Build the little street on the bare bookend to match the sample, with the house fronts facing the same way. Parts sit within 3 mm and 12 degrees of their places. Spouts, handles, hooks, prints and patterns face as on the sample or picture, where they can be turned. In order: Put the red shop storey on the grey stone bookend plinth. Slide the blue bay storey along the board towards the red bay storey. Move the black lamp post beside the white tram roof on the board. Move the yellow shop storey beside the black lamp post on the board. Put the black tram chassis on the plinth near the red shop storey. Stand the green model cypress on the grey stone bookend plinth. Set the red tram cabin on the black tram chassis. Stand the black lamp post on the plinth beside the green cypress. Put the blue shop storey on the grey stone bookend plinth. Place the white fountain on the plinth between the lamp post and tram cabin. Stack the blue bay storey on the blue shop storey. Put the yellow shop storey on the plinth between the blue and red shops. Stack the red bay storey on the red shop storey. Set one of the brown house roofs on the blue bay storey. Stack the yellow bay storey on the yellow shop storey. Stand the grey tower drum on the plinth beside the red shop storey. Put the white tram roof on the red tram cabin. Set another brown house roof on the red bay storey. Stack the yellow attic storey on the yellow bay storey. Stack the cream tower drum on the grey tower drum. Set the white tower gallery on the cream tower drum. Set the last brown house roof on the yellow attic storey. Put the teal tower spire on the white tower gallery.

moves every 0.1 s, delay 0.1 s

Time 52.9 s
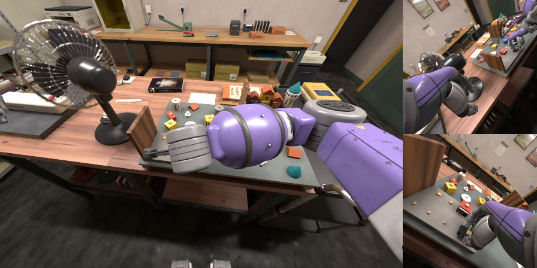C549 R497593313501600503514497599016t515530624i524561625m506561625r490543556e567549303 L394545299500600500452500412030t515476624i524432625m506430625r490460566e377528213 E500549

R500502501500498501500e503493501
R500503501e503492501
R500503500e501492501
R500505500e500493502
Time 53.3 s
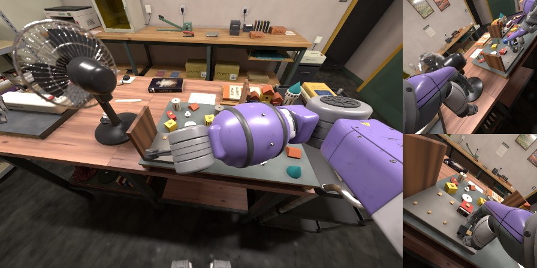C549 R497594313500600503512497599016t515530624i524561625m506561625r490543556e568547304 L394545300500600500452500412030t515476624i524432625m506430625r490460566e377528213 E500549

R500506500e499494502
R500508500e499495502
R500509500e499496501
hold
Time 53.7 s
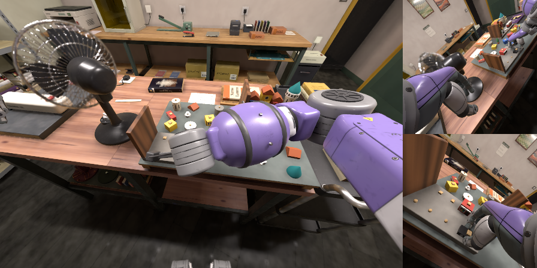C549 R497595313500600503512497599016t515530624i524561625m506561625r490543556e567544304 L394544299500600500452500412030t515476624i524432625m506430625r490460566e377528213 E500549

hold
hold
hold
R501504500t502515496i499493498m500492497
R501501500t500505499i500498499m500497499
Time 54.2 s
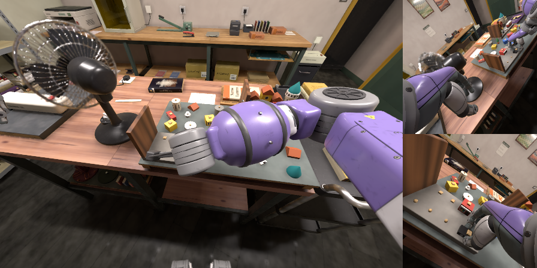C549 R497596313499600503512497599016t515530624i524561625m506561625r490543556e567543305 L394545299500600500452500412030t515476624i524432625m506430625r490460566e377528213 E500549

R500500500t500499500i500501500m500501500
Ri500501500
Rt500499500i500502500m500502500
R500500500t500498500i500502500m500502500
R500499500t500494500i500506500m500508500r500499502e499495501
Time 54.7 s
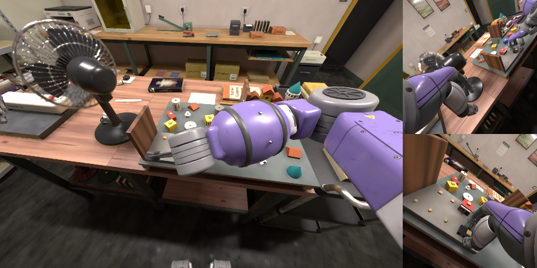C549 R497595313500600503512497599021t515528624i524564625m506564625r490543556e567543305 L394544299500600500452500412030t515476624i524432625m506430625r490460566e377528213 E500549

R500498500t500496500i500503500m500504500r500499504e499491502
R500496500t500496500i500505500m500505500r500499505e499492502
R500494500t500499500r500499506e500494501
R500491500r500499505e500491501
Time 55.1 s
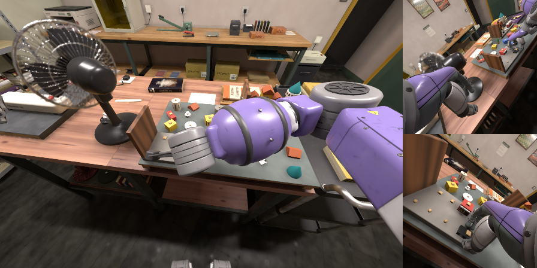C549 R497594313500600503512497599032t515523624i524569625m506570625r490541561e567540305 L394544299500600500452500412030t515476624i524432625m506430625r490460566e377528213 E500549

R501490501r500499504e500487501
R503489505500502500500e502482502
R507488511500505501500e506484500
R515488522500510502500r500500501e514488497
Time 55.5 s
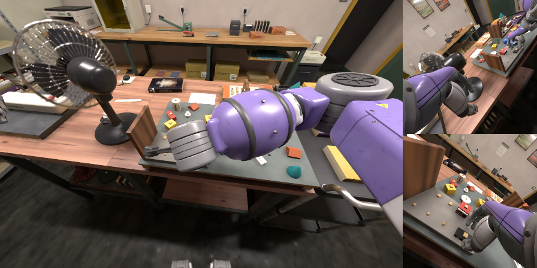C549 R498590314500600503514497599033t515522624i524571625m506571626r490540565e568534306 L394544299500600500452500412030t515476624i524432625m506430625r490460566e377528213 E500549

R521490532501513502500
R527491540501516502500
R529491543501518503500
R530492544501519503500
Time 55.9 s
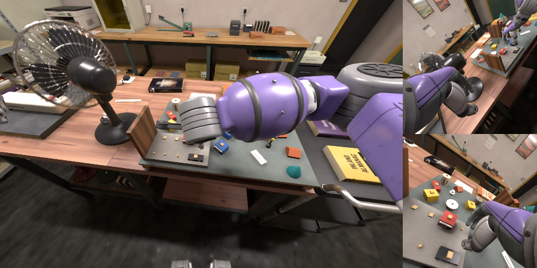C549 R505586326498600504529497596033t515522624i524571625m506571626r490540566e574532304 L394545299500600500452500412030t515476624i524432625m506430625r490460566e377528213 E500549

R530493545502519503500e512495496
R529494544502518503500e508495497
R529495544503518502500e505497498
R527496541503517502500e502500499
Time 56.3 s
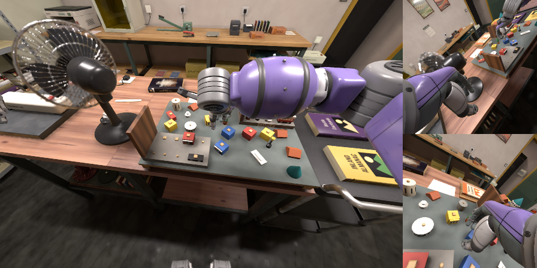C549 R517583344495600506554498584033t515522624i524571625m506571626r490540566e579531302 L394545299500600500452500412030t515476624i524432625m506430625r490460566e377528213 E500549

R524498536502515502500e499501501
R517499526502512501500e498501501
R511500516502507501500e497500501
R505500508501503500500
